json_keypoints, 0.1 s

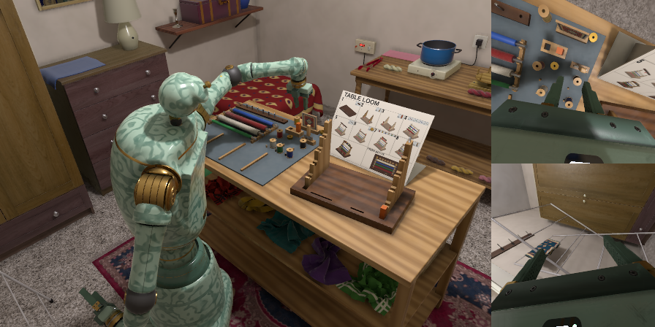R -229 -271 668, -80 45 40, -14 51 -85, 110. L 525 571 989, 11 18 -98, 85 -52 0, 36. Base. Camera 496 -1043 1767, -13 82 -56, 99 11 -7
{"right": {"points": [-133.7, -324.7, 619.2, -220.3, -304.1, 722.6, -238.3, -237.4, 612.5]}, "left": {"points": [512.7, 549.4, 1106.7, 549.3, 556.2, 989.2, 501.4, 585.4, 989.4]}, "base": [0.0, 0.0, 0.000]}

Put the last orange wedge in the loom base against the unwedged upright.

{"right": {"points": [-133.6, -324.7, 619.2, -220.2, -304.1, 722.6, -238.3, -237.4, 612.5]}, "left": {"points": [502.6, 590.0, 1070.5, 540.5, 595.2, 953.3, 494.1, 626.9, 953.2]}, "base": [-0.1, -0.1, 0.000]}
